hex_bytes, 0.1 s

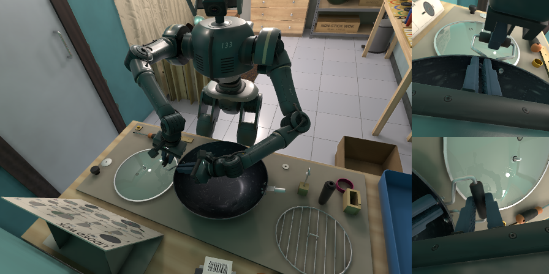R -214 639 554, -31 94 13, -87 -34 35, 17. L -158 651 512, -91 32 28, 31 5 95, 7. Base. Camera 748, -7 69 72, 100 10 0

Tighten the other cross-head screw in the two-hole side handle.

800800800800800800FF88018058027F57F9807DCC800800800
